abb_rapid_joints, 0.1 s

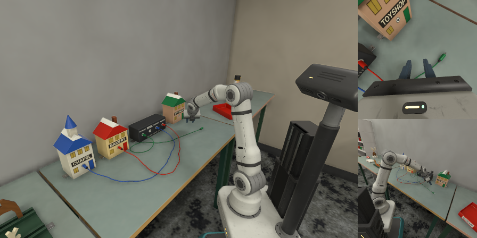R joints 62 15 106 -31 29 49, 288 -556 89, 3 -59 -81, -100 -4 -1, 32. Torso joints 351. Base. Camera 421 657 673, -4 -90 -42, -100 3 2
MoveAbsJ [62.5,15.3,105.6,-30.5,28.9,48.5], vmax, fine, tool0;
g_MoveTo 31.6;
Set_torso [350.6];
Set_base [0.0,0.0,0.0];

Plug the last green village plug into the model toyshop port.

MoveAbsJ [64.8,16.1,106.6,-37.0,30.7,60.0], vmax, fine, tool0;
Set_base [0.1,0.0,0.0];
